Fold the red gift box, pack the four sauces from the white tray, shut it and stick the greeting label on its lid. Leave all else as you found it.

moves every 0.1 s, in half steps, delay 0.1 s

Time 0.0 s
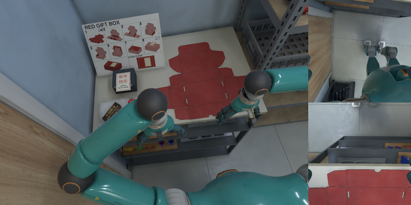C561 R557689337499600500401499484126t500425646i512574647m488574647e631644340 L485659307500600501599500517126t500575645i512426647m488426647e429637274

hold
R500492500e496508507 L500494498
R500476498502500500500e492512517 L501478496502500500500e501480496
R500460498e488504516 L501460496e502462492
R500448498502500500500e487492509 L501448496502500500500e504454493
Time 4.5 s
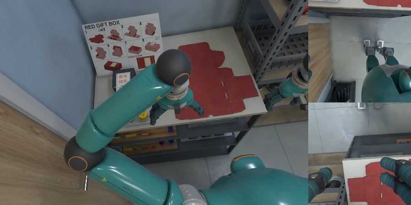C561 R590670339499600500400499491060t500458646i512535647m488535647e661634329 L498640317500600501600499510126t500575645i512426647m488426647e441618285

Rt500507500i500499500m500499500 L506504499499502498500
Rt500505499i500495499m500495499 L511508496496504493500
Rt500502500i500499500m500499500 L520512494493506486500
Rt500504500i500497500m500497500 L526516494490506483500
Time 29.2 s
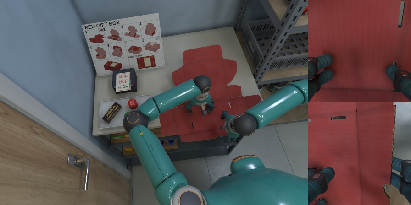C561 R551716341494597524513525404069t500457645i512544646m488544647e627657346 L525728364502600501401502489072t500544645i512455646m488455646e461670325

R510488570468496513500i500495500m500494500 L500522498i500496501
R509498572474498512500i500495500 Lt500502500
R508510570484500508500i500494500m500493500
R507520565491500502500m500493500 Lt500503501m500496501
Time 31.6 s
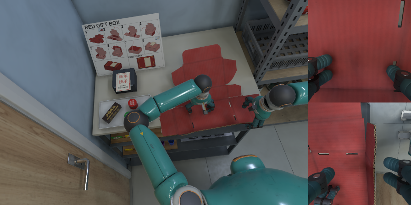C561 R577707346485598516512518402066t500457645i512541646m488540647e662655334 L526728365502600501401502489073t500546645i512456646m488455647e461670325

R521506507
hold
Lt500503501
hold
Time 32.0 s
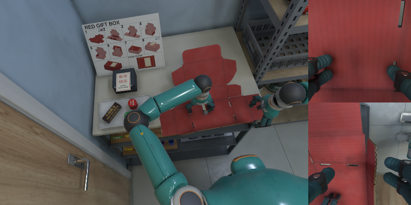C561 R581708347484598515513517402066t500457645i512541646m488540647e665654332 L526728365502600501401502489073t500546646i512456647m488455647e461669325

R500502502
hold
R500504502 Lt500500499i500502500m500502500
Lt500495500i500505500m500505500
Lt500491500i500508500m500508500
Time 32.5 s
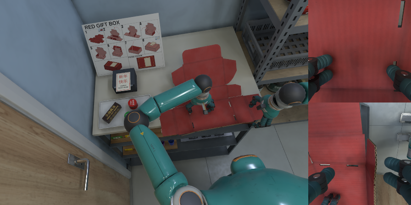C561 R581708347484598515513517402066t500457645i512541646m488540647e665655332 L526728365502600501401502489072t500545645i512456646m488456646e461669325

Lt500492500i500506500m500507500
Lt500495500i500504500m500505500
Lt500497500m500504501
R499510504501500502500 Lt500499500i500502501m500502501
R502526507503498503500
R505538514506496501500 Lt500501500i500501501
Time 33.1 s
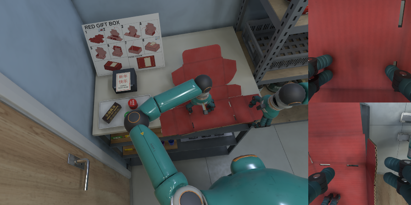C561 R582711347483597516513519403066t500457645i512541646m488540647e666656332 L526728365502600501401502489071t500543645i512456646m488455646e461669325

R502540527510498500500 Lm500502500
R497528540510500500500 Lm500501500
R490506551510500502500
R483496555502500500500
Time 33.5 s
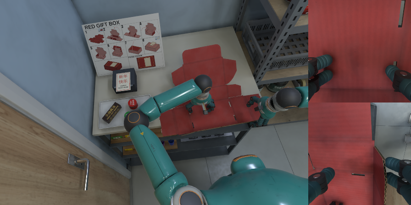C561 R582716354483596522514525404067t500457645i512541646m488542647e666660332 L526728365502600501401502489071t500544645i512456646m488455646e461670325

R473496553492500498500
R460500548482500498500
R451506540474498496500m500496499
R447514524468498494500
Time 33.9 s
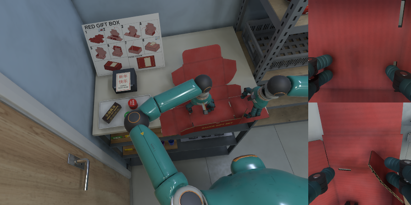C561 R575716364484598514515516402068t500457645i512541646m488544647e655661339 L526728365502600501401502489071t500544645i512456646m488455646e461670325

R444518509466498494500m500495499
R446520495470498495500
R451522482474500496500m500498500
R459522472478500497500m500499501
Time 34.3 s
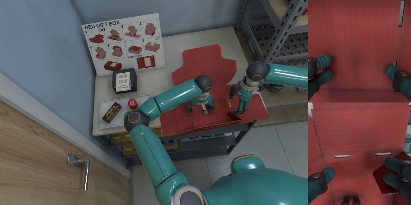C561 R562720364488598487517490402066t500457645i512541646m488539646e639666344 L526728365502600501401502489071t500544645i512456646m488455646e461669325

R468522463484500498500m500500501
R476522461490500498500m500501501e481508504
R483516467492500498500
R488498483496500499500m500502500
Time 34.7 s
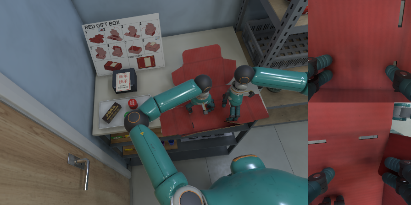C561 R557724356490597479517481403065t500457645i512541646m488539647e634668345 L526728365502600501401502489071t500544645i512456646m488455646e461669325

R497476505504500501500
R501448523512500503500m500503500
R503428532514500503500
R508420535514502501500
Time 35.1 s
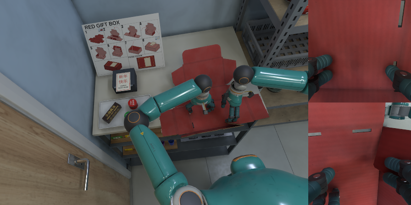C561 R556716358488598483517485403066t500457645i512541646m488540647e634662345 L526728365502600501401502489071t500544645i512456646m488455646e461669325

R520424538515502499500m500501500
R545446537511500496500e529460491
R578476535502500492500e546476486
R601494532496500489500e558490483
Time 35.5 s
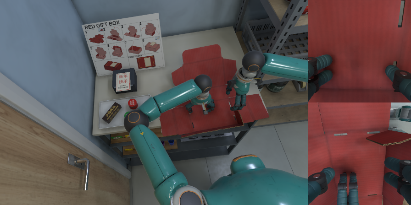C561 R567702366491599492516493401067t500457645i512541646m488541647e641654343 L526728365502600501401502489071t500544645i512456646m488455646e461669325

R605500533495498488500e556494482
R583514540499498487500
R543540551503500486500
R516562561505500487500
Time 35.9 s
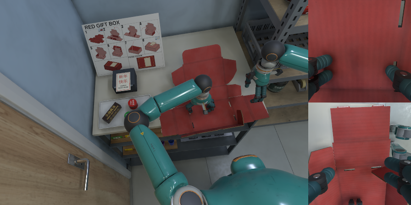C561 R585705375500600491516491402067t500457645i512541646m488541647e648655341 L526728365502600501401502489071t500544645i512456646m488455646e461670325

R501570564505500487500
R495570554500500490500
R490564535491500494500
R478546515483500502500
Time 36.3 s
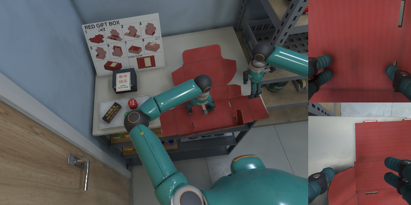C561 R585719385507599490515489402067t500457645i512541646m488541647e638662345 L526728365502600501401502489071t500544645i512456646m488455646e461670325

R461518501480500514500
R462500497484502515500
R480498499
R494500501498500501500
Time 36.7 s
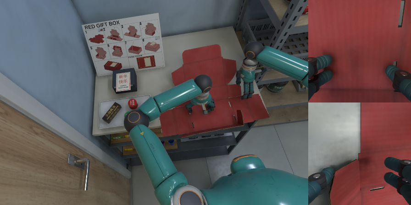C561 R579722385500598478516478404067t500457645i512541646m488541647e632666346 L526728365502600501401502489071t500544645i512456646m488455646e461670325

hold
hold
R499488485495500503500
R498474467488500507500
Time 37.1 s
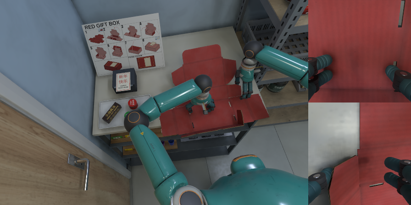C561 R578722385499597477516478404067t500457645i512541646m488541647e632665346 L526728365502600501401502489071t500544645i512456646m488455646e461670325

R497468460484500508500e519488496
R495470460482500506500t500501500
R485470459474500506500
R476474463468500507500t500502500
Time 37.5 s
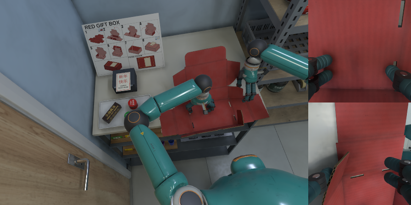C561 R577715376494594465517467407068t500457645i512541646m488541647e635664345 L526728365502600501401502489071t500544645i512456646m488455646e461670325

R467484467476500507500
R460492470488502507500
R453504474508502508500t500503500
R453518483529504509500
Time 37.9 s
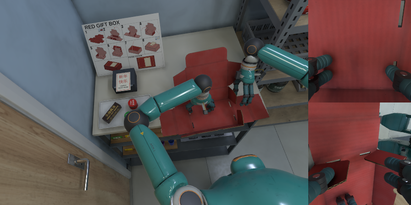C561 R569711368488588453518456412067t500457645i512541646m488541647e632666346 L526728365502600501401502490071t500544645i512456646m488455646e461670325

R455526489537504507500
R455530498540504505500e515494497
R459534509538504503500
R463536516533504502500
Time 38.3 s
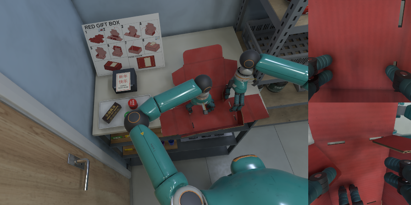C561 R559717367483597480517483403065t500460645i512541646m488541647e635666345 L526728365502600501401502489071t500544645i512456646m488455646e461670325

R470532515522502501500t500499500
R478518513516502502500
R490480508510500500500t500498500
R498442500
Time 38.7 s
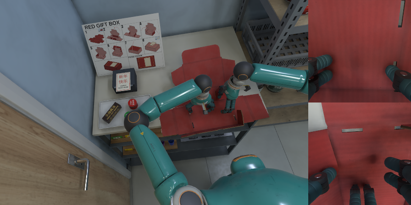C561 R553720370483598497516500401065t500459645i512541646m488541647e633665346 L526728365502600501401502490071t500544645i512456646m488455646e461670325

R500424498
R503428497499500498500t500504500i500496500m500496500
R506464483501500488500t500512500i500488500m500488500
R509504469503500478500t500512500i500488500m500488500e484478500 L495518497i500500501
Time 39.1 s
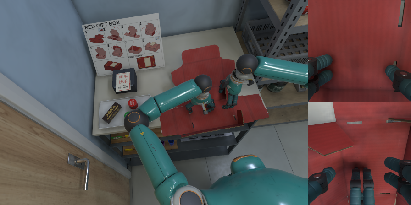C561 R554706368486599498516500401058t500462645i512537647m488538647e632658346 L526728365502600501401502490071t500544645i512456646m488455646e461670325

R509538469503500478500t500512500i500488500m500488500e481494502 L497496495t500502501m500500501
R508554477502500482500i500492500m500492500 L498468493499498506500t500503501i500499501m500499501
R504562484501500488500t500506499i500495499m500495499 L501426494499494504500t500504500i500498500m500498500
R502562492501500496500t500503500i500497500m500497500 L500400492500496500500t500497500i500504500m500504500
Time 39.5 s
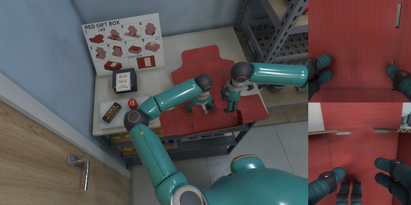C561 R556717363500600500516500401034t500474645i512526646m488526647e628659346 L526720364500600500401500487075t500546646i512455647m488454647e462665326

R500556498t500504499i500497499m500496499 L489408477504518499500t500494500
R500548500t500512497i500491498m500490498 L475428459506542499500t500497500i500503500m500503500
R498538500t500501500i500499500m500499500 L464452446509560498500t500494500i500505500m500505500
R498528500t500508498i500494499m500494499 L459474441511572496500t500500499i500501500m500501500e436484450
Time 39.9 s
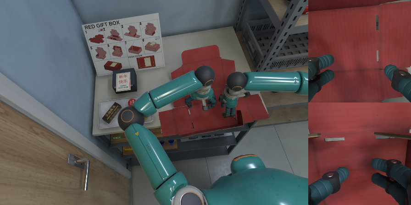C561 R556726362500600500516500401022t500482644i512520645m488520645e629665346 L522704357501600505400501508067t500542646i512458647m488458647e454657320

R500520500t500496502i500501501m500502501 L457486440511578496500e432488441
R500514500i500501501 L459492441511578498500t500502500
R501514502t500494502i500502502 L462506446512576503500
Rt500493502m500503502 L467522451513576505500
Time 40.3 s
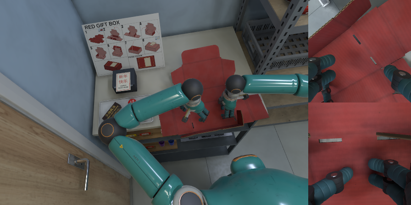C561 R556728362500600500516500401020t500483644i512519645m488519645e628666346 L512701342507599512426497568066t500542645i512459647m488459647e440655307

Rt500492502i500503502 L472534454515578508500
L477540458515574508500
R501516502t500492502i500504502m500504502 L482536465513562507500
Rt500493503 L485526476511546507500
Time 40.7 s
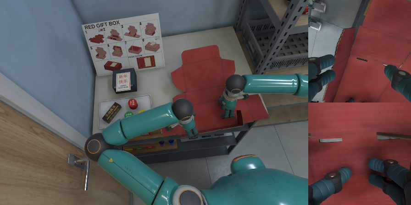C561 R556728362500600500516500401022t500480644i512520646m488519646e628666346 L507708334510598518467486594066t500542646i512459647m488459647e432658295

Rt500493503 L492514490505524503500
Rt500493503i500504502m500505502
Ri500505502m500505502 L500500502
Rt500491502 L500500502500500500500
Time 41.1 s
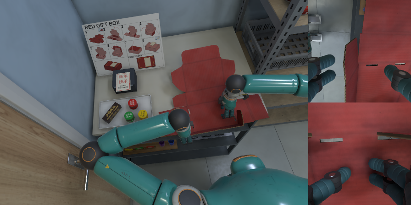C561 R556728362500600500516501401023t500480645i512520646m488520646e628666346 L506711331511597520483482597066t500542646i512459647m488459647e430658293

Rt500491502i500505502m500505502 L500502502
L497516503502500500500
Rt500491503 L494530507504500501500
Rm500506503 L491536520508500502500
Ri500506503 L489532536510500500500e499512498
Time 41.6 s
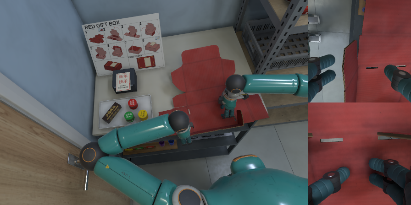C561 R556728362500600501516501401025t500478645i512520646m488520647e628666346 L505716333510597523483479596066t500542646i512459647m488459647e430661292

Rm500506502 L488510549510498500500
L491488553508498502500
Ri500506502 L503484558498500500500
Rm500507502 L515490557488502497500
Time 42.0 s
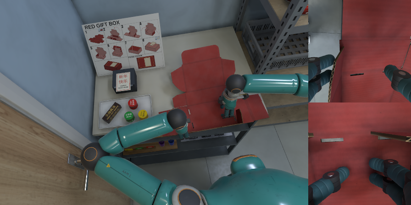C561 R556728362500600501516501401026t500477646i512520647m488520647e628666346 L503716343509596528483474595067t500542646i512459647m488457647e431662295

L528498554478502497500m500503500
Rm500507501 L537504550470502495500m500504500
L547512536466502494500m500505500
Rt500493501i500506501 L552516523468502494500
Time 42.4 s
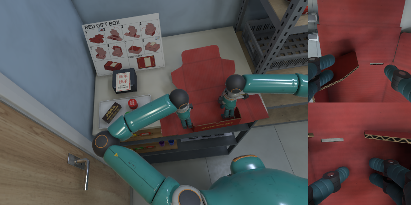C561 R556728362500600501516501401027t500477646i512521647m488521647e628666346 L510716353512599509484493598067t500542646i512459647m488456647e441666309

L554522507472500495500m500505500
L552526496476500496500
Rm500504501 L545526484482500498500
Ri500506502 L540528472486500497500m500499500
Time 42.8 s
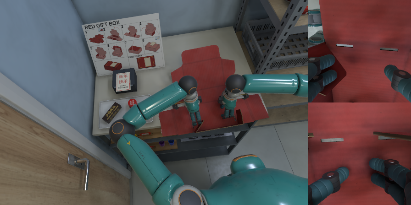C561 R556728363500600501516501401028t500477645i512521646m488523647e628666346 L521721353515598489485513598065t500542646i512459647m488462647e451671318

Rt500494502 L531524473490500498500
Rt500500501i500501500m500499500 L523514483494500499500m500498500
Rt500505499i500496499m500496499 L508488500500500500500m500498500
Rt500508498i500494499m500494499 L497462514506500501500m500497500e500472502
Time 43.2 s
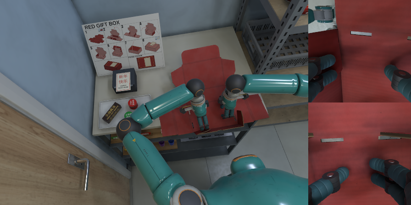C561 R556728363500600501516501401028t500477645i512521646m488523646e628666346 L527725348517597483486520597064t500542646i512460647m488461647e454673320

L489436528512500503500e496456501
Rm500495499 L483422535516500502500e496450499
Rt500502500i500498500m500497500 L474422533516500504500
Rt500499500i500500501m500499500 L458432529511498505500
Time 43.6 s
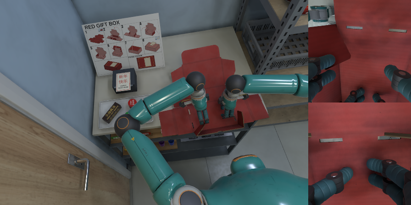C561 R556728362500600500516500401017t500483644i512517645m488519645e628666346 L524710354515599492485510598066t500542646i512459647m488459647e453663320

Rt500498501i500501501m500500501 L428460516502498507500
Rt500497501i500502501m500501501 L401486503496500509500
L389496498493502511500
Rt500496501i500503501m500502501 L393504501493502513500
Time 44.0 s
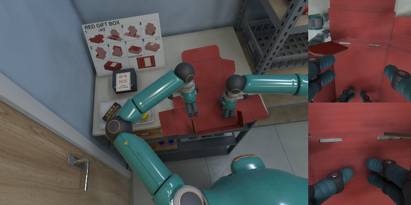C561 R556729362500600500516500401017t500483644i512517645m488518645e628666346 L504702356508599493485508598066t500542646i512459647m488459647e444659312

L424530525495500513500
L457558549499500512500e509514513
Rt500496502 L475572560501500513500
L481570561501500513500
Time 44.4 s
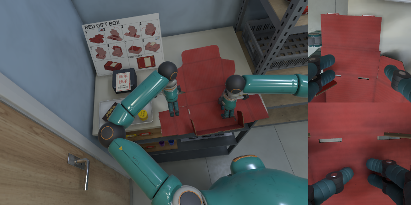C561 R556729362500600500516500401018t500483643i512517645m488518645e628666346 L492710363500600491484509598066t500542646i512459647m488459647e444662313

Rt500495502 L491568545494500507500
Ri500503502 L500562525487500501500
L504538511
L501514504498500500500
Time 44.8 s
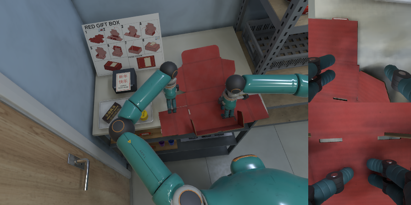C561 R556729362500600500516500401017t500483643i512517645m488519645e628666346 L490724371496599485484514598066t500542646i512459647m488459647e450668318

hold
hold
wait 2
L501502502
hold
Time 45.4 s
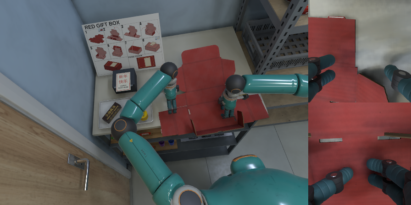C561 R556729362500600500516500401018t500483644i512517645m488518645e628666346 L490724371496599485484514598066t500542646i512459647m488459647e450668318

hold
L500502502
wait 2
L521498507493500488500
L541494508487498476500
L537484492489498479500
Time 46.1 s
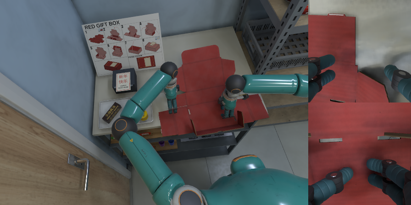C561 R556729362500600500516500401018t500483644i512517645m488518645e628666346 L494724371503598482485519597066t500542646i512459647m488459647e453669320

L523472473489498485500
L517464463488500489500
L517466463486500488500t500499500
L524470467479500487500
